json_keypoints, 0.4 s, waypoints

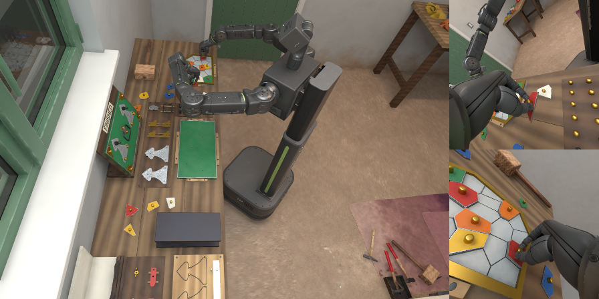R 680 -147 34, 3 -1 -100, 85 53 2, 1, tips 14 30 105, 14 49 106, 5 37 55, -9 35 48, -18 35 44. L 489 176 141, 0 -1 -100, 21 98 -1, 1, tips 13 -29 105, 13 -48 106, 6 -37 54, -9 -36 48, -18 -35 43. Base. Camera -271 1123 1251, 27 -51 -81, -79 -60 11
{"right": {"points": [677.0, -145.6, 153.6, 671.5, -152.1, 33.4, 688.9, -141.1, 33.8], "thumb": [13.9, 29.5, 104.8], "index": [13.9, 48.6, 105.7], "middle": [5.3, 37.0, 54.6], "ring": [-8.8, 35.3, 48.5], "little": [-18.2, 34.9, 43.8]}, "left": {"points": [488.7, 176.6, 260.6, 490.9, 186.4, 140.6, 486.3, 165.6, 140.7], "thumb": [12.7, -28.6, 104.7], "index": [13.3, -47.8, 105.6], "middle": [5.7, -37.3, 54.1], "ring": [-8.6, -35.7, 48.0], "little": [-18.4, -34.9, 43.5]}, "base": [0.0, 0.0, 0.000]}

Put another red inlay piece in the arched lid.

{"right": {"points": [677.4, -145.4, 151.7, 671.2, -152.4, 31.5, 690.0, -140.5, 31.9], "thumb": [13.7, 27.8, 105.0], "index": [13.6, 50.1, 105.9], "middle": [5.2, 37.0, 54.6], "ring": [-8.9, 35.5, 48.2], "little": [-17.9, 34.5, 44.0]}, "left": {"points": [488.7, 176.3, 260.6, 490.9, 185.9, 140.6, 486.5, 166.4, 140.7], "thumb": [13.4, -36.5, 102.6], "index": [14.3, -39.9, 103.5], "middle": [5.7, -37.3, 54.0], "ring": [-8.0, -34.4, 49.3], "little": [-17.6, -33.9, 44.2]}}
